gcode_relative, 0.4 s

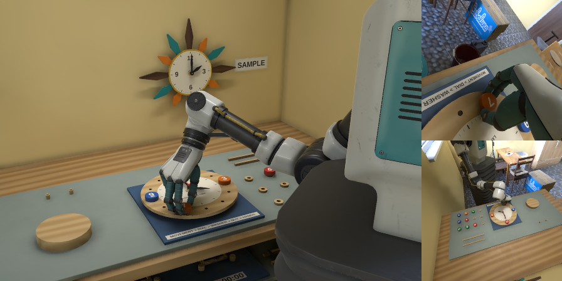R 473 -187 58, 0 0 -100, 12 99 0, 27, tips 15 26 124, 24 68 125, 7 68 125, -10 43 56, -22 42 51. Base. Camera -30 601 590, 45 -82 -37, -88 -48 0

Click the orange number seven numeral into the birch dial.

G91 G1 X-0.1 Y-0.3 Z-0.4 A0.0 B0.0 C0.0 S33.8
M100 (thumb) -0.8 -13.7 2.4
M100 (index) 0.7 9.5 1.5
M100 (middle) 0.1 8.0 1.4
